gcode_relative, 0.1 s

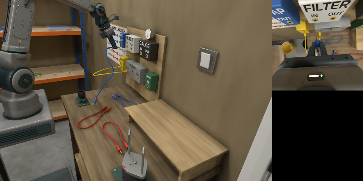R 596 156 339, 45 -1 -89, -3 -100 0, 15. Camera 127 -888 582, 47 77 -43, 86 -51 5

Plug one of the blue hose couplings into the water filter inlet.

G91 G1 X8.4 Y0.0 Z0.4 A0.0 B0.0 C0.0 S0.0
